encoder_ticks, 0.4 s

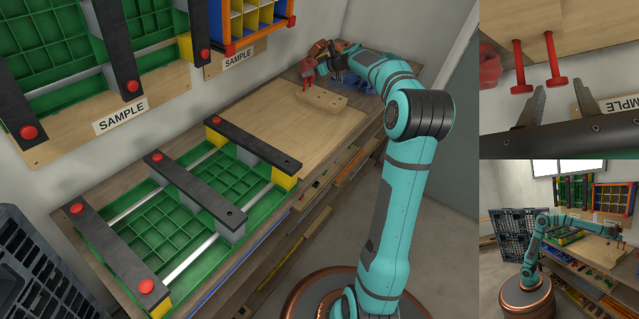R joints 45 19 88 57 50 -81, 785 -533 144, 81 9 -58, -11 99 0, 43. Camera 88 510 788, 53 -48 -70, -67 -74 1
2565,2260,3045,2697,2613,1122,43

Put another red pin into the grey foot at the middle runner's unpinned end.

2565,2260,3047,2698,2613,1121,21
